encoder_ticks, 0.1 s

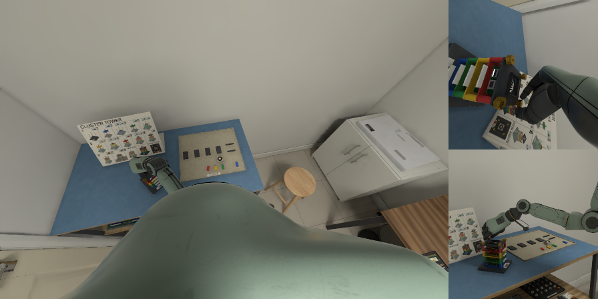R joints -31 7 96 22 -50 -86, 588 358 156, 72 6 -69, -9 100 0, 12, tips 20 34 148, 21 78 151, 8 52 89, -14 49 79. Torso joints 826. Base. Camera 97 -14 941, 52 -11 -85, -20 -98 0
1693,2127,3136,2299,1482,1068,12,20,34,148,21,78,151,8,52,89,-14,49,79,826,0,0,2048

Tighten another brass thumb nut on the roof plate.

1703,2130,3132,2328,1472,1035,12,20,34,148,21,77,150,8,52,90,-13,49,79,826,0,0,2048
